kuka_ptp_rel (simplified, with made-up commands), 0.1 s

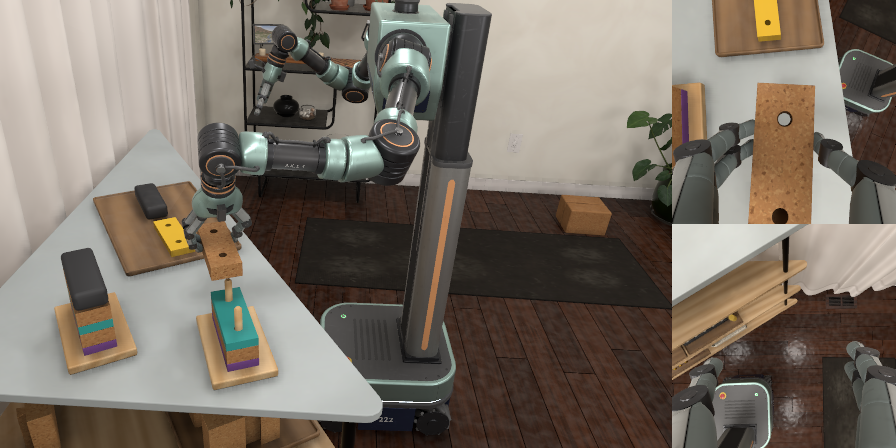R joints 9 40 127 42 -107 114, 469 -337 969, 34 0 -94, 1 -100 0, 126, tips 0 -75 146, 12 74 147, -12 74 147. L joints 14 71 73 89 -96 8, 451 573 976, 13 -34 -93, -93 -36 0, 51, tips 0 34 145, 12 -34 146, -12 -34 146. Torso joints 708. Base. Camera 251 1523 1546, -3 -87 -48, -100 0 5

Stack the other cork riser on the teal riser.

L: PTP_REL {A1 2.76, A2 -0.70, A3 -5.39, A4 -2.36, A5 -1.97, A6 -4.81}
L: GRIP(36.9)
